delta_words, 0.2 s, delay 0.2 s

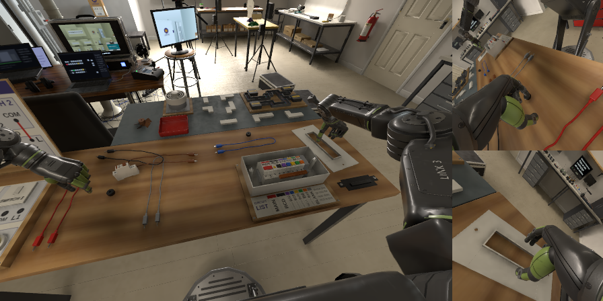R 466 508 565, 0 100 -2, 94 1 35, 62, tips 15 8 124, 24 85 125, 6 85 125, -10 40 66, -21 39 60. L -492 486 279, -1 100 0, -100 -1 9, 28, tips 15 -17 124, 15 -77 125, 6 -44 74, -10 -40 66, -21 -39 60. Camera 562, 0 73 69, 100 0 0

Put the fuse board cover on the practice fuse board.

R right 6 down 40 away 1 tipaway 0 close 13t500507500i500492500m500492500r500500500l500500500 L right 0 tipaway 0 open 1t500500500i500500500m500500500r500500500l500500500
